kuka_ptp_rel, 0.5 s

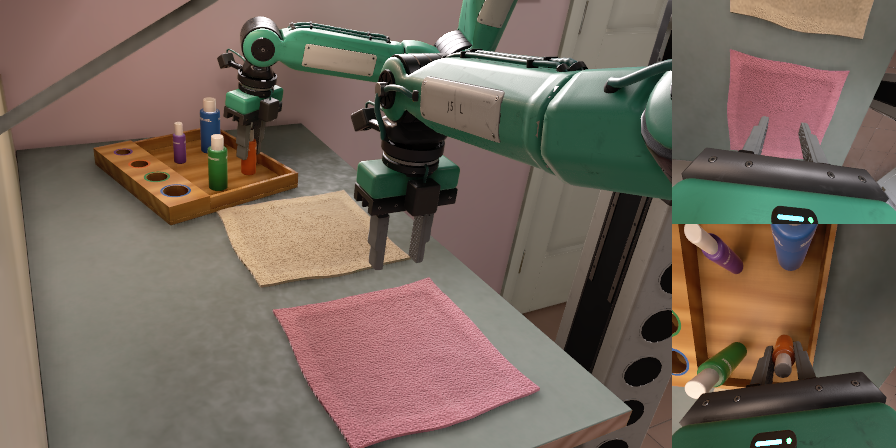R joints 7 8 -3 91 4 -92 44, 533 -304 58, 10 -8 -99, -65 -76 0, 28. L joints 42 48 -88 121 45 -79 4, 359 183 125, 0 -1 -100, -96 -28 0, 45. Torso joints 887. Base. Camera 545 823 523, -15 -86 -48, -99 13 7

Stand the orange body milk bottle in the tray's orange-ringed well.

R: PTP_REL {A1 1.09, A2 0.16, A3 0.26, A4 3.32, A5 0.22, A6 -4.41, A7 -0.12}
R: GRIP(21.6)
